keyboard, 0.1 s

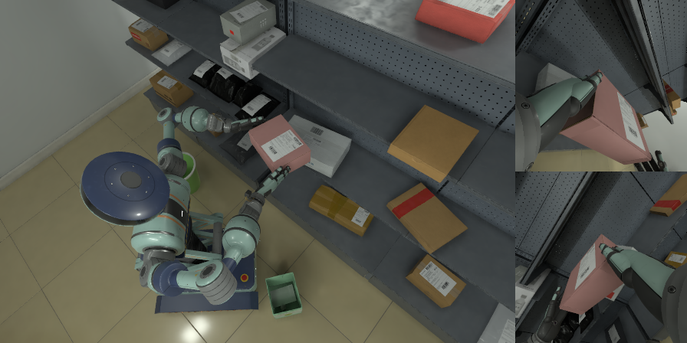R -86 1059 650, -25 12 96, 96 18 22, 29, tips 56 104 74, 27 143 97, 4 153 102, -18 144 99. L -107 1058 821, 67 12 -74, -71 -19 -68, 29, tips 55 -104 74, 27 -143 97, 4 -154 102, -18 -145 98. Camera 2091, -9 85 51, 99 10 0

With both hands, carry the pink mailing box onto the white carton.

R> f9 x15 L> f9 x15 index 1 0 0 middle 0 1 1
